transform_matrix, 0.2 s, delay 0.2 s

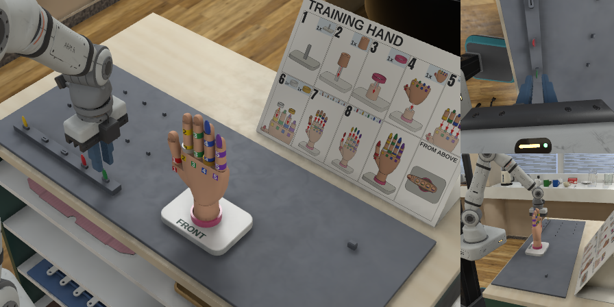R 406 253 956, 0 0 -100, 98 22 0, 16. Camera -10 -684 1906, 44 58 -68, 79 -61 0
matrix: -0.220 0.976 -0.003 0.406 0.976 0.220 0.000 0.253 0.001 -0.003 -1.000 0.956; gripper: 0.016

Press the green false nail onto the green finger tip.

matrix: -0.220 0.975 -0.003 0.406 0.975 0.220 0.001 0.252 0.001 -0.003 -1.000 0.934
